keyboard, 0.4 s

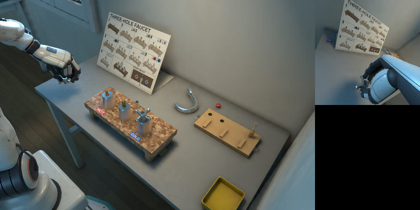R -436 672 873, 0 100 1, 98 0 19, 33, tips 22 38 177, 33 89 178, 9 94 178, -14 61 79, -31 59 72. Base. Camera 777, 0 70 71, 100 1 0

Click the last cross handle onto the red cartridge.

> d70 r37 s50 e2 x15 middle 1 -1 0
